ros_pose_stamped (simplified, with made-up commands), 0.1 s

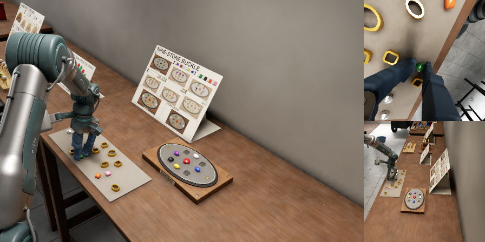R 480 349 18, -23 2 -97, -97 10 23, 20. Base. Camera -77 -452 785, 71 46 -54, 58 -81 7
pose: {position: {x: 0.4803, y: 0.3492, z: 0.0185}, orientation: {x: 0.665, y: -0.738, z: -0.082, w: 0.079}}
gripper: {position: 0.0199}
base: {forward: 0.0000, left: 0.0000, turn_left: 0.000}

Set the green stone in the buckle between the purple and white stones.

pose: {position: {x: 0.4799, y: 0.3487, z: 0.0257}, orientation: {x: 0.665, y: -0.738, z: -0.082, w: 0.079}}
gripper: {position: 0.0130}
base: {forward: 0.0001, left: -0.0001, turn_left: 0.000}
